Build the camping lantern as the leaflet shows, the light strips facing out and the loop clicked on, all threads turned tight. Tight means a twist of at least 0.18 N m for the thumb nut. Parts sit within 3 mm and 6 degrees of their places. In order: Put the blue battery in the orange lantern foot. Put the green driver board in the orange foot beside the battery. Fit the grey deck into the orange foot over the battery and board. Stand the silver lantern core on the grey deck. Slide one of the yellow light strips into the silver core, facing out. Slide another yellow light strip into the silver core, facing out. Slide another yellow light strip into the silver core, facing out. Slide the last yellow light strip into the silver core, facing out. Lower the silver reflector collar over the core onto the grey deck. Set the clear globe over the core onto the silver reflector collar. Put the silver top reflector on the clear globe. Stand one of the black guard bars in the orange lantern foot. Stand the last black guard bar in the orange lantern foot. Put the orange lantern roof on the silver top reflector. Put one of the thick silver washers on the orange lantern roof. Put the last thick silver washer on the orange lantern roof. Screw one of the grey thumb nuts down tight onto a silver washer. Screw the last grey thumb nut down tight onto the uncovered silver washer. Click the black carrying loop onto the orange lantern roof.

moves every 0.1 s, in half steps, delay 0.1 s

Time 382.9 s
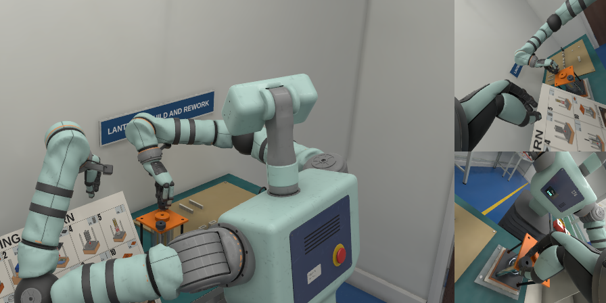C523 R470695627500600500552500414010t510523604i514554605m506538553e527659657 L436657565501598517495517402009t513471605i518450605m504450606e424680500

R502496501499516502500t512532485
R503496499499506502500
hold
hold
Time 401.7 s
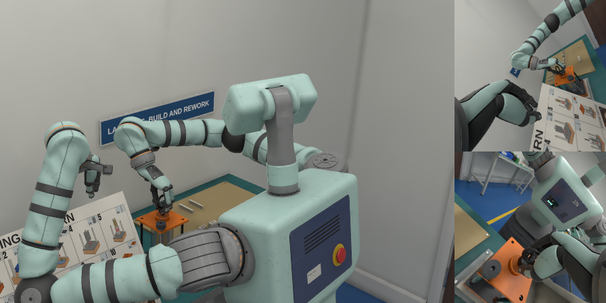C523 R470691613503600500572498431013t513526604i519553605m505550605e518653650 L436657565501598517495517402009t513471605i518450605m504450606e424680500

hold
hold
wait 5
R504498500498500499500
R505500498497500501500
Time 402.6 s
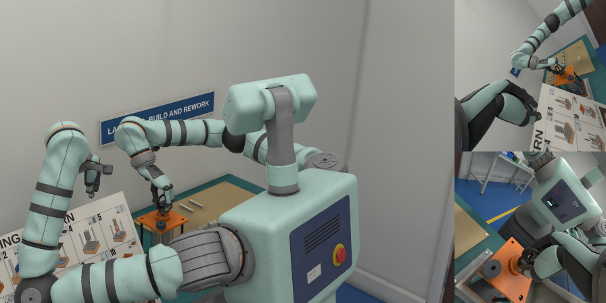C523 R470691613503600499572497431013t513526604i519553605m505550605e518653650 L436657565501598517495517402009t513471605i518450605m504450606e424680500

R503504499
R503506499
R504506500
R504504500
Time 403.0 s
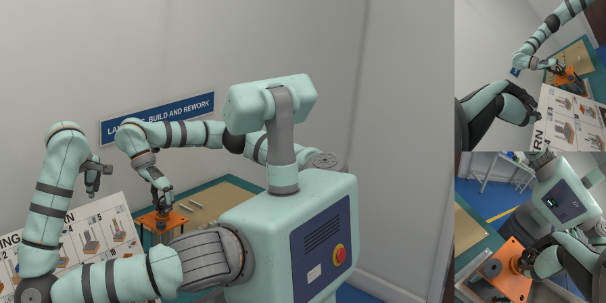C523 R470692613502600498572497431013t513526604i519553605m505550605e518654650 L436657565501598517495517402009t513471605i518450605m504450606e424680500

hold
hold
hold
Rt501508498i499494498m500497499
Rt500501500i500499500m500499500
